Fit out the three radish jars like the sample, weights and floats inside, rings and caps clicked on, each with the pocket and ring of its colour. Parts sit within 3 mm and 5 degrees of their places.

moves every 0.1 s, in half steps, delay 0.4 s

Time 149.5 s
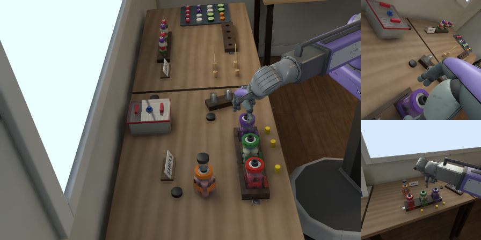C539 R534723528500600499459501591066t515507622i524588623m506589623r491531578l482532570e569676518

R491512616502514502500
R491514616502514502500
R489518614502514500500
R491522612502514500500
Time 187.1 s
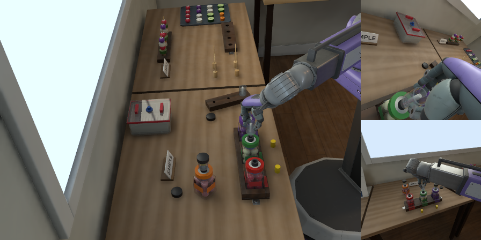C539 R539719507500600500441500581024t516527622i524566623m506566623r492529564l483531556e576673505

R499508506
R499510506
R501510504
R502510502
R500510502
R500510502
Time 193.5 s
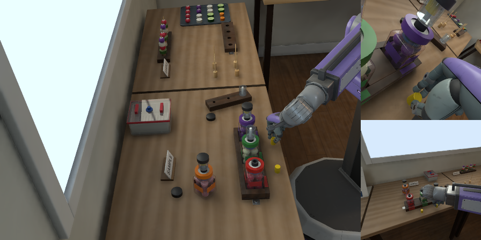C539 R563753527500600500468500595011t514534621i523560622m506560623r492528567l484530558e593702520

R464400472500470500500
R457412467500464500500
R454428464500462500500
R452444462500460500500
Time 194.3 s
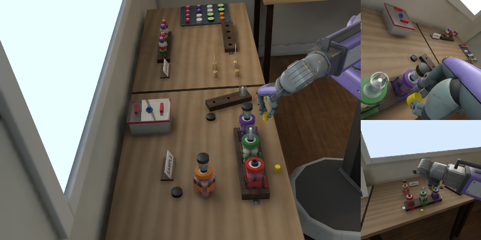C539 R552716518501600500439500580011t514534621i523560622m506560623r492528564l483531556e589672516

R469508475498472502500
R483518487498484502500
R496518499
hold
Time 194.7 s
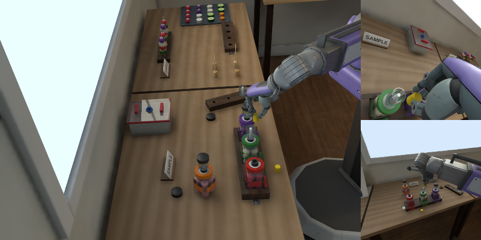C539 R542712510501600501420500560011t514534621i523560622m506560623r492528564l483531556e584667514

hold
R500498502
hold
R500500502
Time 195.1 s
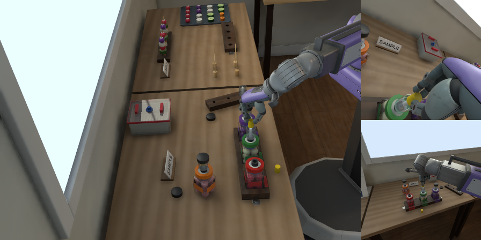C539 R539715507500600500415500552011t514534621i523560622m506560623r492528564l483531556e582669513

R501504504502500500500
R501508504502500502500
R501510504502500502500
R501510504
R501510504
R500510502
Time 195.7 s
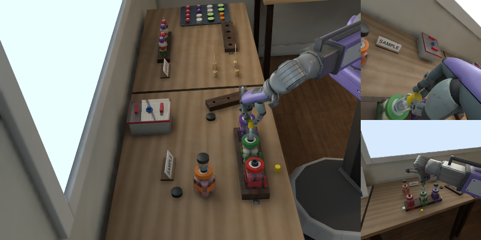C539 R539715507500600501415499552011t514534621i523560622m506560623r492528564l483531556e582669513

R500510502
R500510502
R501508504
hold
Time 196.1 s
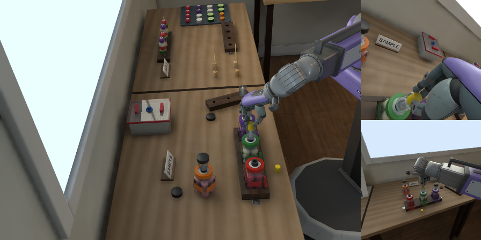C539 R539718507499600502415498552011t514534621i523560622m506560623r492528564l483531556e583672513

hold
hold
Rt501506498i499497499m500496498
R500496502t500501500i500499500m500499500r500500499
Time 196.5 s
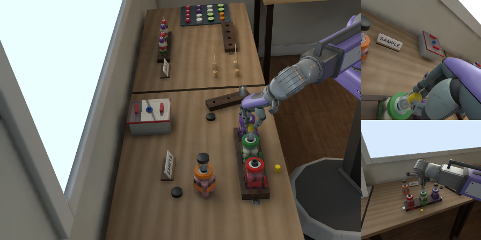C539 R539720507499600502415498552011t514534621i523560622m506560623r492528564l483531556e583674513

Rt500499500i500501500m500501500r500500501
Rr499500500
Rt500500499i500502500m500501499r500500499
Rt500499500m500501500r500500499
Rt500496500i500505500m500505500
Rt501492500i500508500m500509500r500500503l499501504
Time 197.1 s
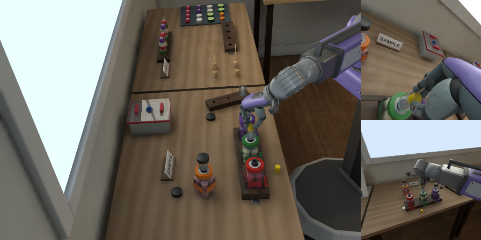C539 R539720507499600502415498552014t514532622i524560622m506561623r492528564l483531556e583673513

R499494504t501490500i500511500m500511500r499502509l499500505
R499488504t501489500i500512500m500511500l500500507
R495478507t500489500i500512500m500511500r499502508l500500510
R488474512t500491500i500509500m500509500r500502505
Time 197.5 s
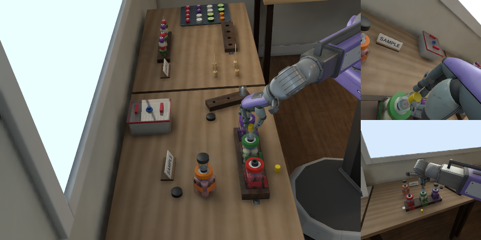C539 R539720507499600502415498552017t514530622i524563623m506563623r492528565l483531556e583673513

R469478528t500495500r500501503l500500505
R448488547r500501502l500501502
R433504566l500501502
R425518579l500501502
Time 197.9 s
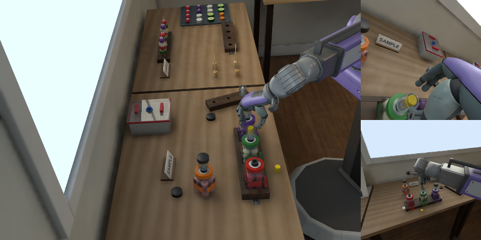C539 R539718508499600502415498552044t515518622i524577623m506577623r491530574l483531564e582672513

R427528589
R436534594498500500500
R447540596
R454546600
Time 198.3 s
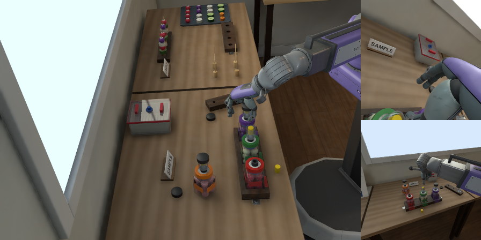C539 R529715516500600502415499552054t515513622i524582623m506582623r491531578l482532569e574670520

R462550601l500500501
R468554602
R478558600500500500500
R486562598
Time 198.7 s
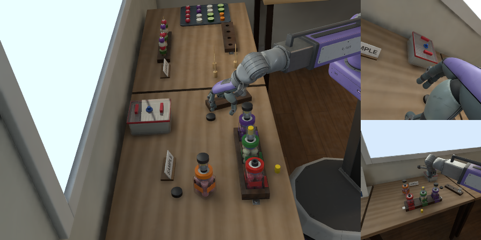C539 R516722534500600501415500552054t515513622i524582623m506582623r491531579l482532570e563675535

R494568595
R498572586
R501572567
R501568547
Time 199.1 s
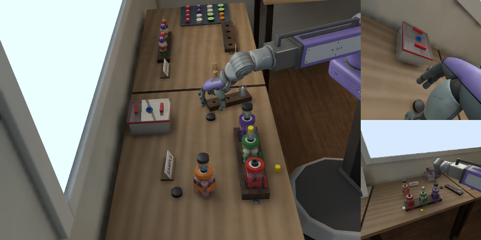C539 R509734554500600500414500552054t515513622i524582623m506582623r491531579l482532570e558684552

R503554524
R502536510
R502518502
hold
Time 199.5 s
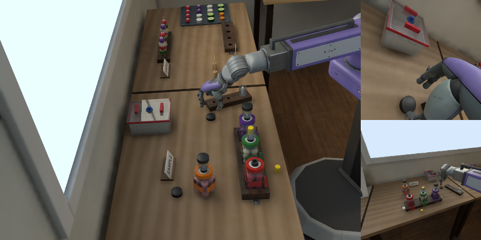C539 R508748571501600500414501552054t515513622i524582623m506582623r491531579l482532570e558696566

hold
hold
hold
R498516500i500499500m500498500
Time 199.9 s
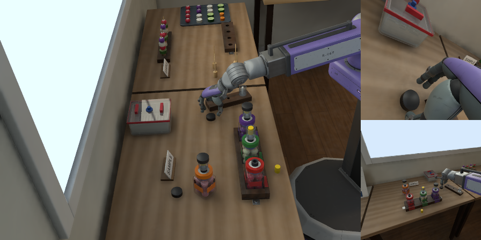C539 R508757574500600500415500552054t515513622i524582623m506582623r491531579l482532570e558703569

R498530500t500504500i500496500m500495500
R498528500t500507500i500492500m500491500
R500514502t500510500i500490500m500490500
R502506502t500508500i500489500m500489500
R502502502498500500500t500506500i500493500m500495500
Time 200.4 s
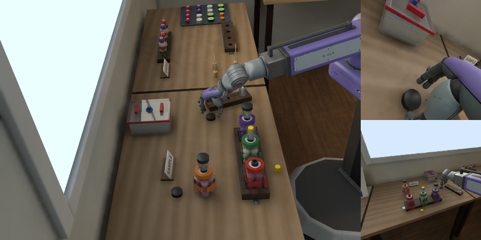C539 R508759574500600500415500552053t515513622i524582623m506581623r491531579l482532570e558704569

Rt500492500m501500500
Rt500501499i500496499m500497499r500500498l500500499
Rt501511497i499493499m500493498r500499496l501499497
Ri499493498m500492497l501499496
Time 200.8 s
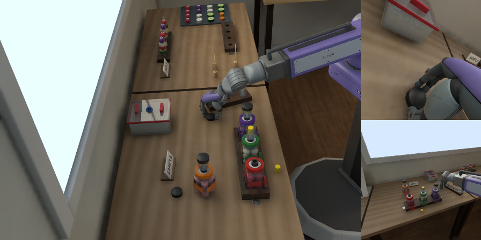C539 R508762574500600500415500552034t515521622i524571623m506570623r491531579l482532570e558708569

Rt501507499i499494499m500495499r500499496l502499496
Rt501508499i499492499m500494499r500499496l502499496
Rt501511498i499492499m500494499r500499496l501500496
R500492500t501514497m500494498r500499496l501499496
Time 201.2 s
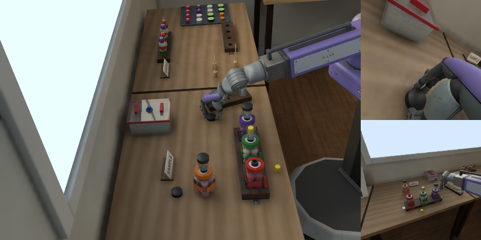C539 R508762574500600500415500552032t515520621i524568623m506568623r491531577l482532568e558708569

R500482500r500499496l501499496
R500470490i499492498r500499496l500500497
R499458474500502498500t501515496m499494497r500499496
R499448453r500499496l500501499
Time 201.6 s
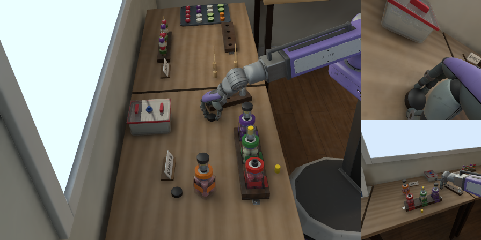C539 R508762574500600500415500552032t515519622i523566623m507566623r492530572l484531563e558708569

R502440435497502496500t501516496m499493498r500500496l500501498
R505434420497502496500t501517496i499490498m500492498r500500496
R508432411497504496500t501519495
R513436410497504494500i499489498m500491497r500500497
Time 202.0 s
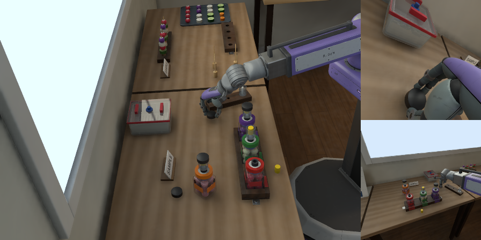C539 R508756570501600500415501553031t515520622i524567623m506566622r492529568l484530559e557703567

R520438413497504494500
R526438414495504495500
R533438414495504495500
R539440417495502495500
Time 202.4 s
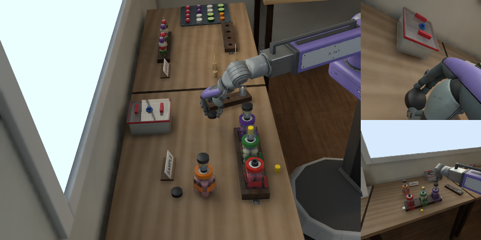C539 R509743554503600498416503554031t515520621i524567623m506566623r492528565l483531556e556693554

R546444420497502494500
R555446422497504494500
R559446424495504495500
R564452429495504495500
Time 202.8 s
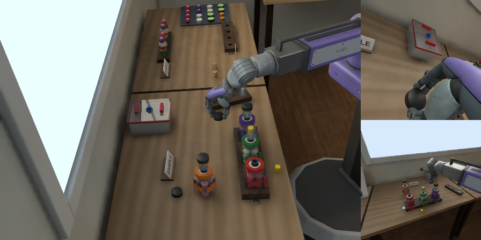C539 R515730536506600496418508557031t515520621i524566623m506566623r492528564l483531556e558682539

R565460437497504494500
R559472448497502494500
R549486460
R532502478497500496500
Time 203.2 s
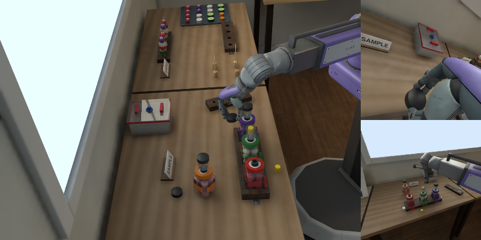C539 R526719519509599493420511558031t515520621i524566623m506566623r492528564l483531556e564672526

R517514491
R504516501
Rt503518495i498489497
hold
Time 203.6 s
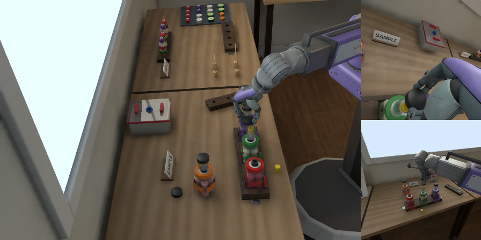C539 R537715509511599492421514559031t515520621i524566623m506566623r492528564l483531556e573666516

hold
hold
R501502504
R501506506498502502500
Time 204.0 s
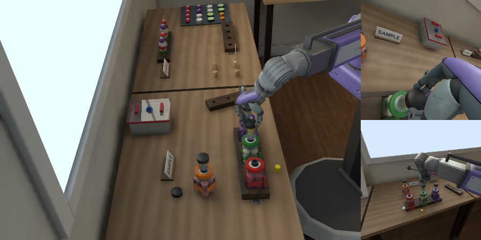C539 R538717508512599491421515559031t515520621i524566623m506566623r492528564l483531556e574668515

R499508506
R499508506498502502500
R501508504498500502500
R503506504
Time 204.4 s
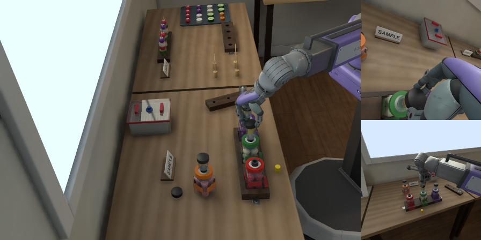C539 R538718508512599491421515559031t516520621i524566623m506566623r492528564l483531556e574668516

R504504501500500502500
R506502499503500504500
R506502497508500511500
R504502499511500514500
